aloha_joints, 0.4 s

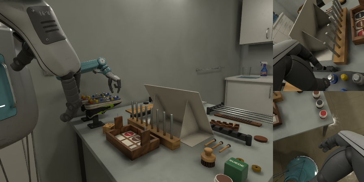R joints 84 18 -69 84 -84 95 -114, 412 -6 378, -72 23 -65, 69 19 -70, 96, tips 15 -12 123, 21 106 124, 4 106 125. L joints -40 46 80 66 82 -81 -61, 103 739 222, 0 0 -100, -99 -11 0, 14, tips 15 -27 124, 15 -67 126, 6 -43 74. Torso joints 432. Base. Camera 660 -185 416, -39 90 -18, 92 38 -4
[-0.691, 0.805, 1.389, 1.159, 1.439, -1.418, -1.073, 0.14, 0.015, -0.027, 0.124, 0.015, -0.067, 0.126, 0.006, -0.043, 0.074, 1.470, 0.317, -1.209, 1.459, -1.471, 1.661, -1.989, 1.00, 0.015, -0.012, 0.123, 0.021, 0.106, 0.124, 0.004, 0.106, 0.125, 0.432, 0.000, 0.000, 0.000]

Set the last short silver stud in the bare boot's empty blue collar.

[-0.725, 0.738, 1.446, 1.343, 1.331, -1.349, -0.743, 0.15, 0.015, -0.026, 0.124, 0.015, -0.066, 0.126, 0.006, -0.043, 0.074, 1.470, 0.317, -1.209, 1.459, -1.471, 1.661, -1.989, 1.00, 0.015, -0.012, 0.123, 0.021, 0.106, 0.124, 0.004, 0.106, 0.125, 0.432, 0.000, 0.000, 0.000]
